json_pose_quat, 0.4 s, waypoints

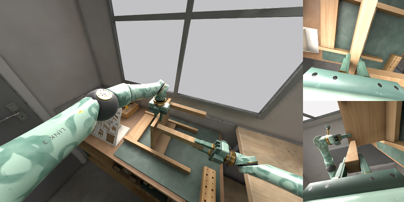R 415 -202 260, 40 92 1, 0 1 -100, 32. L 561 -11 275, 0 1 -100, -41 -91 0, 20. Base. Head 3 36. Camera 121 5 733, 80 5 -59, 6 -100 0
{"right": {"position": [0.415, -0.202, 0.260], "rotation": [0.695, -0.689, 0.145, -0.146], "gripper": 0.032}, "left": {"position": [0.561, -0.011, 0.275], "rotation": [0.002, -0.978, 0.209, 0.003], "gripper": 0.020}, "base": [0.000, 0.000, 0.000], "head": [0.059, 0.635]}

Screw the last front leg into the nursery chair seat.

{"right": {"position": [0.416, -0.203, 0.259], "rotation": [0.684, -0.549, 0.446, 0.180], "gripper": 0.000}, "left": {"position": [0.561, -0.012, 0.275], "rotation": [0.000, -0.978, 0.211, 0.003], "gripper": 0.000}}
